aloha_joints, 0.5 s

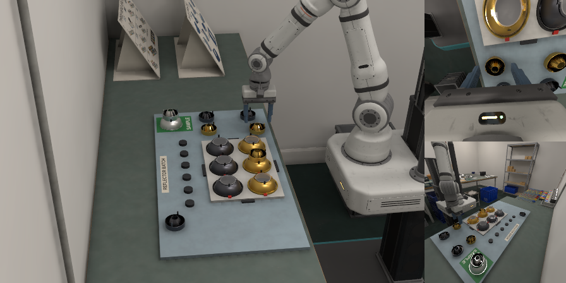R joints 29 13 130 1 37 -116, 393 -185 73, 0 1 -100, 100 -6 0, 70. Torso joints 420. Base. Camera 772 1612 1166, -10 -83 -54, -99 12 0
[0.511, 0.235, 2.266, 0.012, 0.643, -2.028, 0.64, 0.420, 0.000, 0.000, 0.000]

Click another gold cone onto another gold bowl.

[0.544, 0.263, 2.260, 0.002, 0.618, -2.051, 0.64, 0.420, 0.000, 0.000, 0.000]
